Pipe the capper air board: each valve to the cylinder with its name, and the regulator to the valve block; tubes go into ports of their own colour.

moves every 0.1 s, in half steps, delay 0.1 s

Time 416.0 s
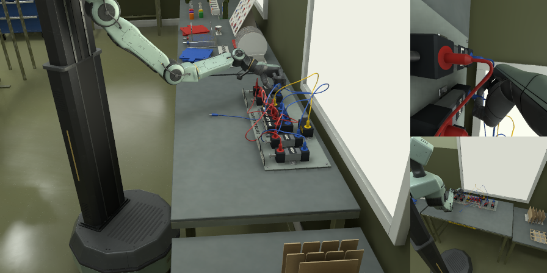C531 R584707702543556429588492548000t521543629i525566632m508554576r487552567e457672687

R497514504t506529481i507472478
R495518503501498497500m500500499
R494520501503498496500
R496518500
hold
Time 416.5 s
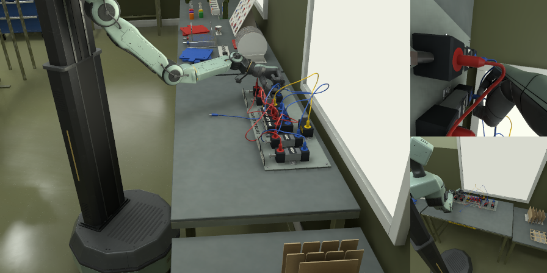C531 R583709702546553429587489548000t520543629i524567633m508554576r487551568e455673686

hold
R496524500500500500500
R493534499503500496500
R490544498503500496500
R491548496501500497500
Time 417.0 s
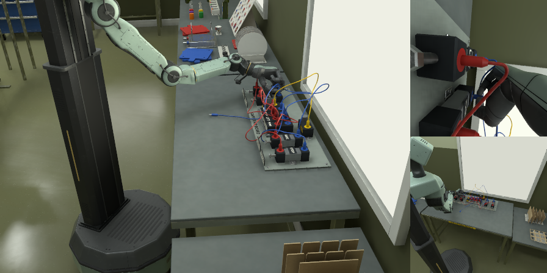C531 R583710702548553430587486548000t519544629i524567633m508554576r487551568e454674686

R491544496t508528482i507470476
R494538496
R500522500496502509500
R504506503492502515500
R504504503
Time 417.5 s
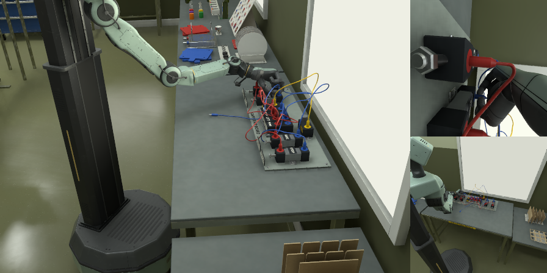C531 R583711702548553430586484548000t517546628i524568634m508554576r487551568e454674686

hold
hold
R501500502
R501498502t509527483i507470477
R501498502t507519488i505478483m500499503r500499502
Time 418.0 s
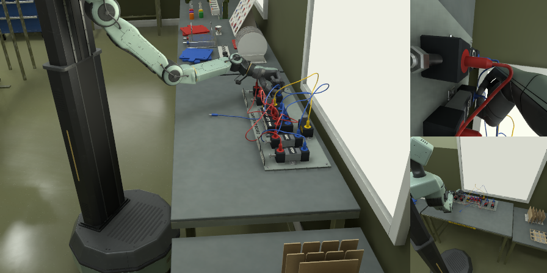C531 R583711702545554429587489548000t518545628i525568633m508554576r487551568e455673686

Rt505504497i501495493m500500507r500497507
R501498502t504492501i499507497m500499512r500498510
Rt504491501i499510497r500500508
Rt503491501i499510499r500500505
Rt501496500i499507500m500500502
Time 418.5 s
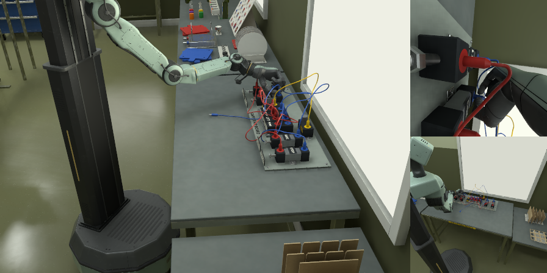C531 R583710703545554429587490548005t522539629i524573630m508553587r487549577e455673686

hold
R497496504499500498500t499501499m500500501
R488482515501500488500t500504498i501496499m500500499r500500499
R477464525503498480500t499500500i500498501m500500501r500500501
R472448512509494482500t500503499i500498499m500500499r500500499
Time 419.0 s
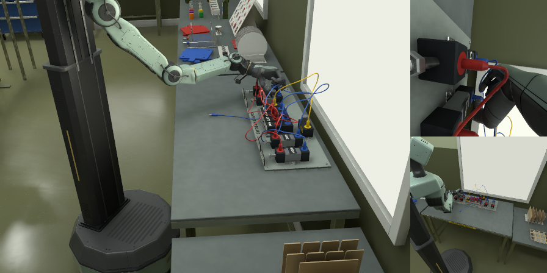C531 R582709704547553429587486548010t522536628i523579630m508553589r487549579e454674687

R472440489512492485500t501507498i501495498m500500497r500500497
R473440478513490486500t500499500i500499500m500500501r500500501
R468446473514488493500t500501500i500497500m500500499r500500499
R458454470516484496500t499494502i499503502m500500502r500500502
R450458467515482499500
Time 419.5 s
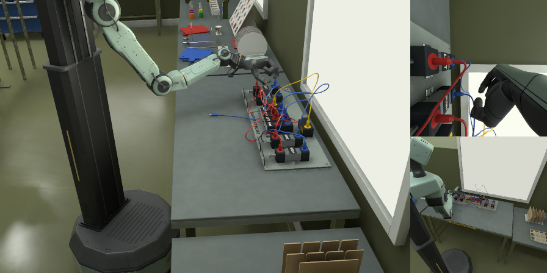C531 R574694703560554440580469552006t523539627i524575629m508552588r487549579e442684679

R443466468514478502500t500497501m500500502
R438478471515476508500
R434490473514476513500
R435496477511476517500
R434502480512474519500
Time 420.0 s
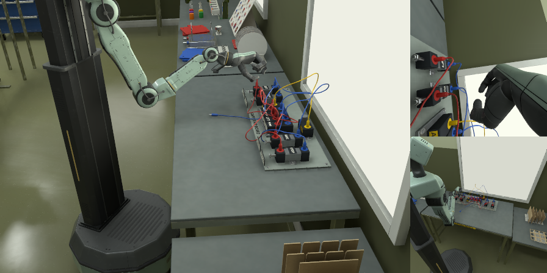C531 R557686696567565465568465565010t522536628i523578631m508552590r487549580e424692665

R433506478513472525500
R431512475512470532500
R428516474512468537500
R427526468511468544500
R428534460509468549500
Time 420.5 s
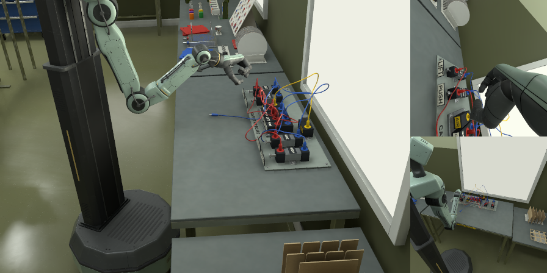C531 R539688691557581488557471577010t522536628i523578631m508552590r487549580e420694660

R434544455510468555500
R442554449509470563500
R447564444509474567500
R450572447509478567500
R462572461510484560500
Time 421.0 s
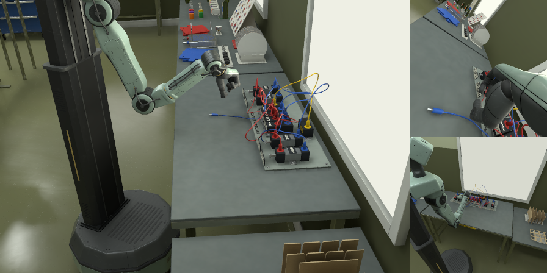C531 R519702680510599508543489590010t522536628i523578631m508552590r487549580e431691653

R477564482507490548500
R490550498501496533500
R497534508498498519500
R499518507
R501506502499500503500
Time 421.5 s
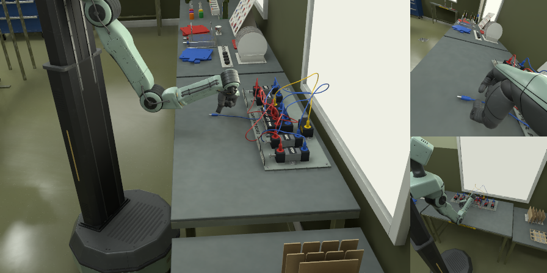C531 R511718676471595512537499593010t522536628i523578631m508552590r487549580e439687650

hold
hold
hold
hold
R478520509500502500500
R459540516
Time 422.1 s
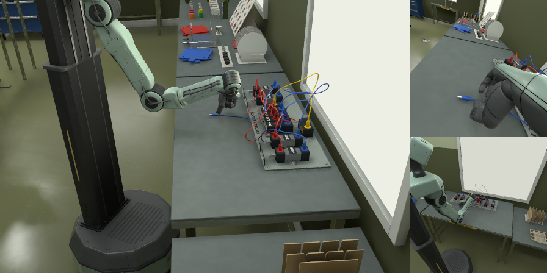C531 R511719676470595512537500593010t522536628i523578631m508552590r487549580e438688651

R465544515500502500500
R484536508
R496522502
hold
Rt499501501i500499501
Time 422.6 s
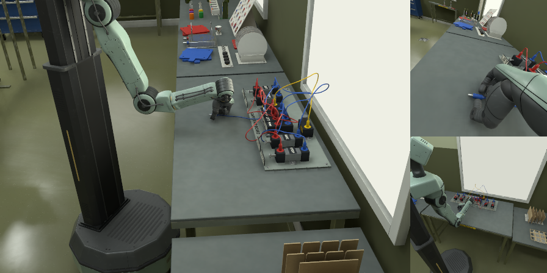C531 R505727679470595512538500593010t523536628i523577630m508552590r487549580e431691652

Rt499504501i500496501
hold
R500504500i501495500
Ri501495500
Ri501495500
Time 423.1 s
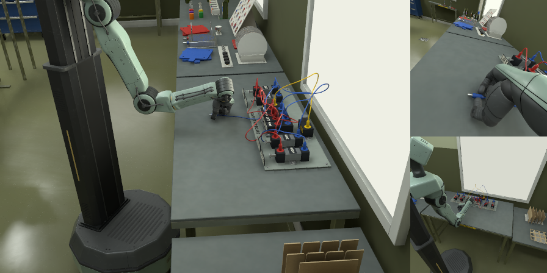C531 R505727679470595512538500592003t523540628i524572631m508552590r487549580e432691652

Rt499501500i500495500
Rt499503500i500495500
Rt499500500i500499499
Rt500502499i500498498m500500498r500500498
Rt501504498i501496497m500499496r500500496
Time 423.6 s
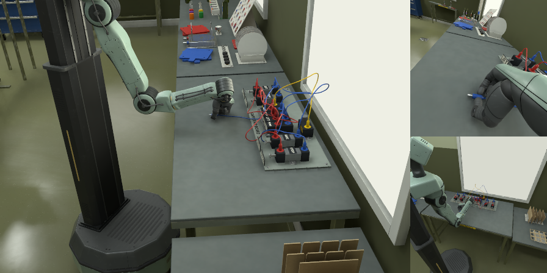C531 R505727679470595512538500592001t522540628i524568631m508552590r487549579e431691652

hold
Rt500505498i501495498m500500496r500500496
R500494500t500505499m500500496r500500497
R504486498m500500496r500500497
R512476496m500500496r500501497
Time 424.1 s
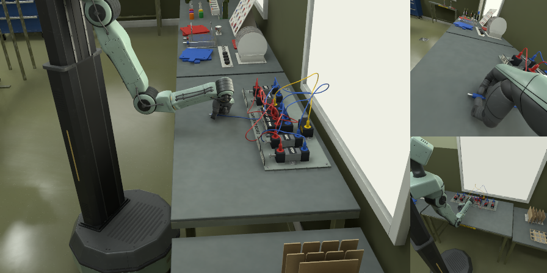C531 R505727679470595512538500592000t523541628i525567630m508552583r487549574e431691652

R517472494t500503499i500498499m500500496r500501497
R521472492t500502499i500498500m500501497
R522474491m500501499r500501499
R514484493m500501501r500501500
Rr500500501
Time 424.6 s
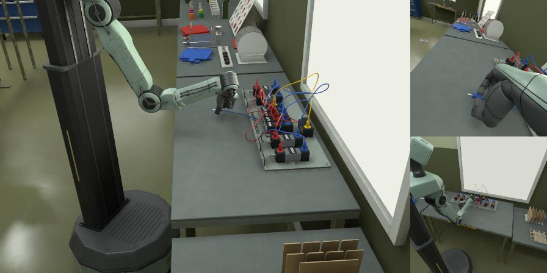C531 R510719677470595512538500593000t523541628i524568631m508553579r487550570e438688651

hold
hold
R512482485500500496500t500504498i501496497m500500501
R527460468500500491500t500507497i501493496m500500499r500501499
R539440453498506483500m500500498r500501498
R545428443494512474500t501507497m500501497r500501497
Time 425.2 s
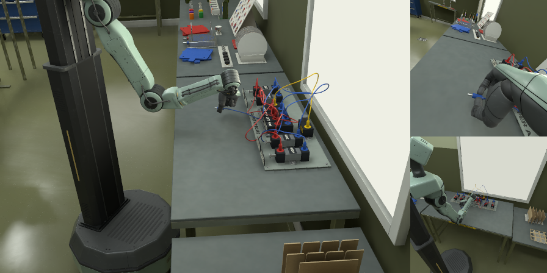C531 R513715673473596512538499592000t522541628i525567630m508553580r487550571e440687649

R549424437490516467500m500501497
R554426439488518463500t501509496i501492496
R562434441487518462500t501511495i502491495
R568444443484520461500t501512495i502489495
R576456447482520460500t501513494i502488494
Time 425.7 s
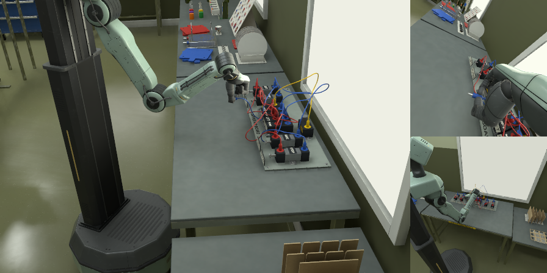C531 R529696656505600505550493586000t523542628i525567630m508554576r487551568e444684644

R586466454479520459500t502515492i503486492
R594478459477520460500
R598490463476520461500
R602496466473518464500
R602496466472516467500
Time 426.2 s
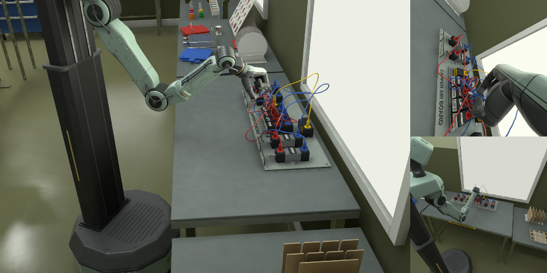C531 R555687642540590482563488577000t523542628i525566630m508554576r487551568e447683644

R601494464473514469500
R596502464475512472500
R577536470476510479500
R553572480478508484500
R528580493485506492500
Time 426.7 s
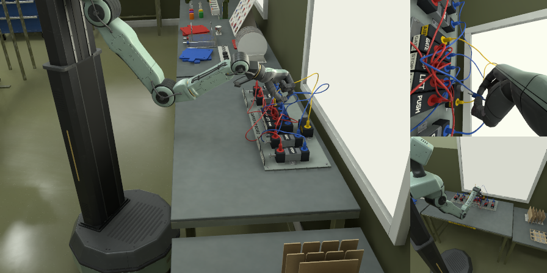C531 R583690630556569455570490571000t523543628i525566630m508554576r487551568e453680647

R507570501492504497500
R499552503
R498532501t501513493i503487493r499501499
R498512501500498500500t500510496i502490495m500500499
R498506501t500507497i500492496
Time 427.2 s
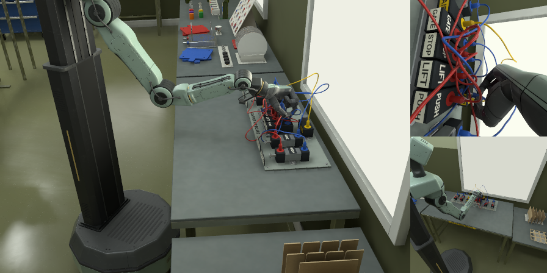C531 R585703629557565450571492570000t523542628i526566630m508554576r486551568e450681648

Rt501509496i499491496
Rt501508496i501492496
Ri501492496
hold
R500502500497500499500
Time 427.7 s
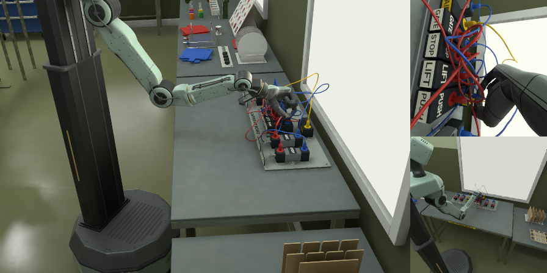C531 R585703629557566450571492570000t522542629i525566631m508554575r486552567e450682648

R496508502488502490500t501507497
R492516502481502480500i501493497
R492520502486502485500
R496518500t501508496i502492496
R497512499t501510496i502491495
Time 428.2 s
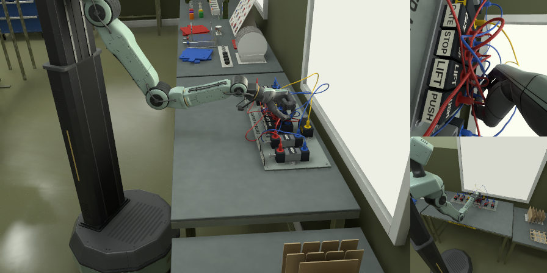C531 R584706630561555443571492570000t522542629i525566631m508554575r486552567e445685650

R496508500t501511495i502490494
R493506504i502489494
R491506505t501512494i502488493
R490506507
R490506507
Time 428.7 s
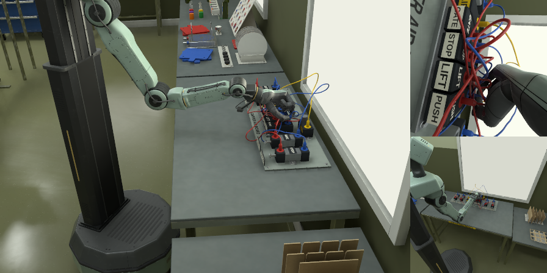C531 R584706630561555443572492569000t522542629i525566631m508554575r486552567e444685650

hold
hold
R496506502
hold
hold
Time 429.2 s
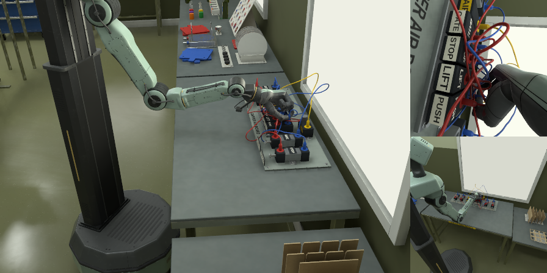C531 R583706631562554443571492570000t521542629i525566631m508554575r486552567e443686651

hold
hold
R496506502495500496500t504519490i504482489m500500502r501499501
R495506503492498493500t505527483i506474481
R495512503495498496500t505528482i506473480m500500501
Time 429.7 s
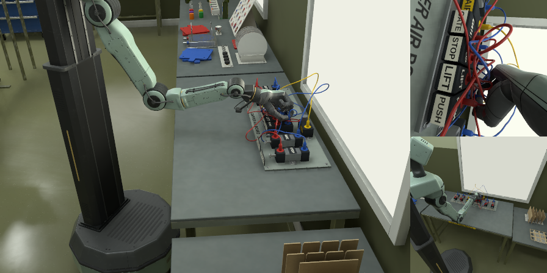C531 R582707631563552442571492570000t521542629i525566631m508554576r486551568e442686651

R496518502501500497500t506529481
R496522502503500496500m500500499
R496526500r500501499
hold
R498520501501500502500i506472478
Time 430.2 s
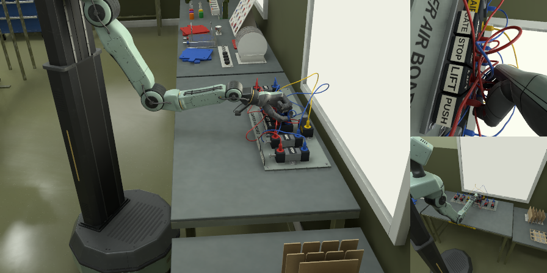C531 R582708631565550442570489570000t520543629i525567632m508554576r487552568e440687651

hold
hold
hold
hold
hold
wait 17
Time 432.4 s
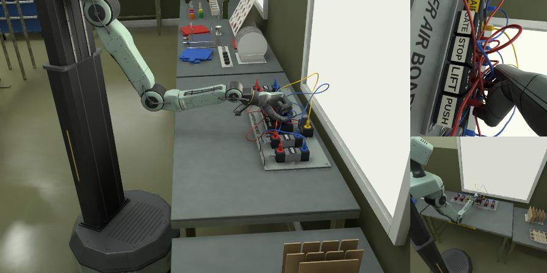C531 R582708631565550443570489570000t520543629i525567632m508554576r487552567e440687651

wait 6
R496524502502500499500
R496532500503500496500
R496544500504500498500
R496552500504500500500
R496550500
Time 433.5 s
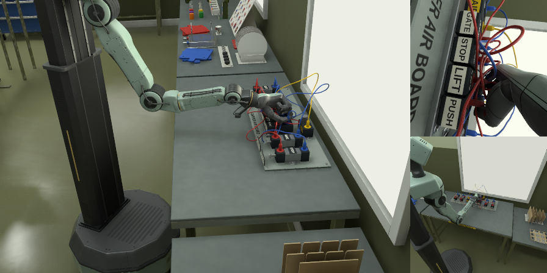C531 R582709631567549444570484570000t518544628i525567632m508554576r487552567e439687651

R498542501
R499522503495500507500
R500508504489500510500
R500504504
hold
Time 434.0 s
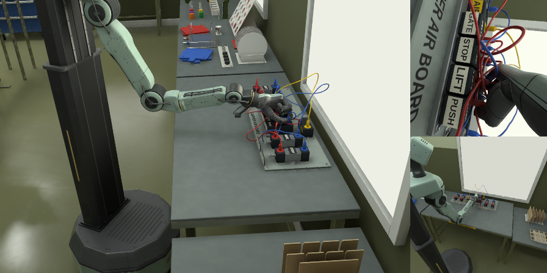C531 R582710631565551443570489570000t518544628i525567632m508554576r487552567e440687651

hold
R499500503496502502500
R500496504t508528482i506472478
Rt506520488i504480485m500499503r500499503
Rt504505496i501496494m500499507r500497508
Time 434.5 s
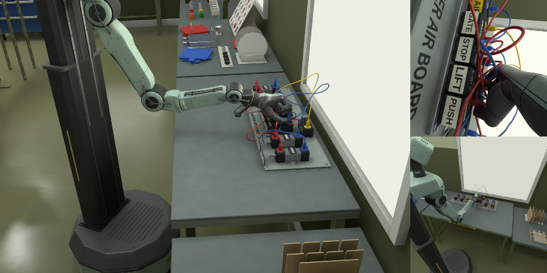C531 R582710631564551443570490570000t519544629i525566632m508554576r487552567e440687651

Rt503494500i499509498m500499512r500498507
Rt503492500i498511499m500499509r500497508
Rt502492501i498511500m499500506r500499506
Rt502494500i499507500
hold
